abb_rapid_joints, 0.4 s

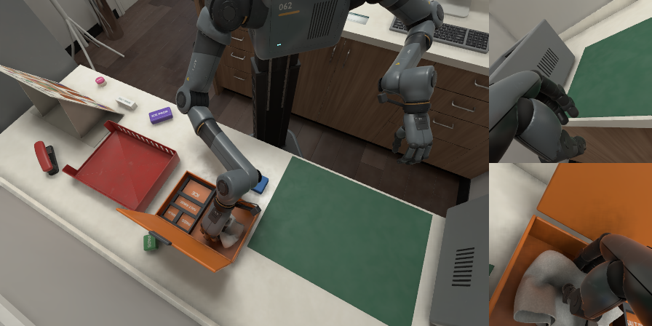R joints 14 37 -23 93 5 -85 82, 576 -378 18, -2 5 -100, 55 -83 -5, 2, tips 19 46 117, 25 62 122, 6 66 122, -14 68 121. L joints -3 60 -26 134 14 -60 53, 498 227 128, 18 -2 -98, -98 9 -18, 27, tips 17 -25 123, 25 -68 124, 6 -69 125, -15 -69 121. Torso joints 797. Base. Camera 747 -298 800, -45 5 -89, 22 97 -5
T_ROB_R: MoveAbsJ [13.8,36.6,-22.6,92.7,5.3,-85.0,81.7], vmax, fine, tool0;
T_ROB_R: g_MoveTo 1.7;
T_ROB_R: Set_thumb [18.5,45.8,116.9];
T_ROB_R: Set_index [24.9,61.9,122.1];
T_ROB_R: Set_middle [5.6,66.2,122.5];
T_ROB_R: Set_ring [-14.5,68.2,120.9];
T_ROB_L: MoveAbsJ [-2.8,59.8,-25.9,134.5,13.7,-59.8,52.5], vmax, fine, tool0;
T_ROB_L: g_MoveTo 27.0;
T_ROB_L: Set_thumb [16.8,-25.1,123.5];
T_ROB_L: Set_index [25.5,-68.4,124.4];
T_ROB_L: Set_middle [5.6,-68.8,124.6];
T_ROB_L: Set_ring [-14.5,-68.7,120.7];
Set_torso [796.7];
Set_base [0.0,0.0,0.0];

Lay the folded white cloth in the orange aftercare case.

T_ROB_R: MoveAbsJ [13.3,36.3,-22.9,93.7,4.9,-85.6,82.1], vmax, fine, tool0;
T_ROB_R: g_MoveTo 0.0;
T_ROB_R: Set_thumb [18.6,48.9,117.0];
T_ROB_R: Set_index [23.9,53.5,121.1];
T_ROB_R: Set_middle [5.6,58.7,122.0];
T_ROB_R: Set_ring [-14.1,59.3,121.0];
T_ROB_L: MoveAbsJ [-2.8,59.8,-25.9,134.5,13.7,-59.9,52.5], vmax, fine, tool0;
T_ROB_L: g_MoveTo 27.3;
T_ROB_L: Set_thumb [16.7,-24.9,123.5];
T_ROB_L: Set_index [25.7,-67.9,124.5];
T_ROB_L: Set_middle [5.6,-68.3,124.4];
T_ROB_L: Set_ring [-14.7,-68.0,120.7];
Set_base [-0.1,0.0,0.0];
